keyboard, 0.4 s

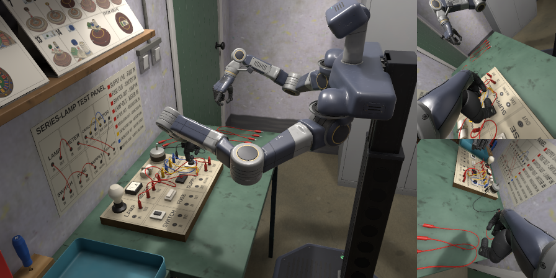R 41 713 1567, 0 100 0, -75 1 -66, 10, tips 18 29 107, 18 65 108, 6 44 75, -10 40 67, -22 39 60. L -89 716 1116, 0 100 0, -41 0 -91, 8, tips 18 -31 105, 18 -63 107, 6 -44 73, -10 -40 66, -21 -39 59. Base. Camera 874, -2 50 87, 100 5 0

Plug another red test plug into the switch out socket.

L> d60 f16 w94 e2 z2 thumb 0 4 2 index 0 -5 2 middle 0 0 2 ring 0 0 1 little 0 1 1
